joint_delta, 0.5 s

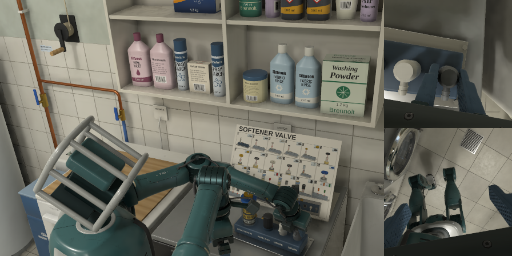R joints 152 43 -110 111 -41 98 -116, 312 -165 346, 0 0 -100, 0 -100 0, 110. L joints 94 14 -102 60 -106 81 89, 647 143 80, 32 27 -91, 65 -76 0, 26. Torso joints 363. Base. Camera 150 -956 1092, 14 88 -45, 98 -20 -9

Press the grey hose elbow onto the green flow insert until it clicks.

R500500500501500499500500 L499501500502499500502513 B500500500
